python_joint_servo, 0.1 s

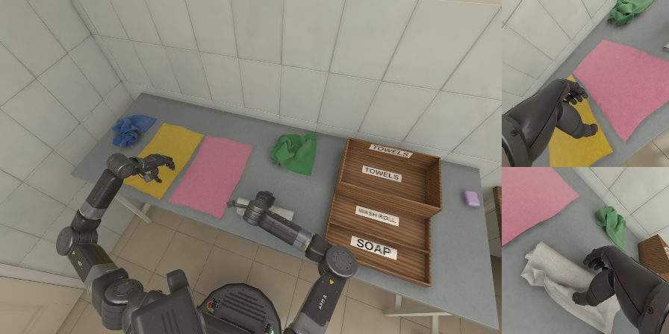R joints 81 20 -84 100 42 -84 77, 519 -1 27, -1 0 -100, 100 5 -1, 66, tips 15 7 124, 21 87 125, 4 87 125, -12 88 122, -28 90 109. L joints 50 71 -22 102 76 -80 8, 485 418 153, 0 0 -100, -98 21 0, 59, tips 15 -10 125, 21 -84 125, 4 -84 125, -13 -85 122, -28 -87 109. Torso joints 255. Base. Camera 140 -170 1010, 48 24 -84, 35 -94 -7
right.servo_j([1.411, 0.345, -1.472, 1.741, 0.734, -1.474, 1.344])
right.gripper.move(0.066)
right.move_thumb(0.015, 0.007, 0.124)
right.move_index(0.021, 0.087, 0.125)
right.move_middle(0.004, 0.087, 0.125)
right.move_ring(-0.012, 0.088, 0.122)
right.move_little(-0.028, 0.090, 0.109)
left.servo_j([0.865, 1.247, -0.385, 1.787, 1.329, -1.395, 0.140])
left.gripper.move(0.059)
left.move_thumb(0.015, -0.010, 0.125)
left.move_index(0.021, -0.084, 0.125)
left.move_middle(0.004, -0.084, 0.125)
left.move_ring(-0.013, -0.085, 0.122)
left.move_little(-0.028, -0.087, 0.109)
torso.move(0.255)
base.move(0.000, 0.000, 0.000)

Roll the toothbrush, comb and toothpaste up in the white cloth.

right.servo_j([1.393, 0.345, -1.481, 1.736, 0.714, -1.460, 1.349])
right.move_ring(-0.012, 0.087, 0.122)
right.move_little(-0.027, 0.090, 0.109)
left.gripper.move(0.060)
left.move_ring(-0.013, -0.084, 0.122)
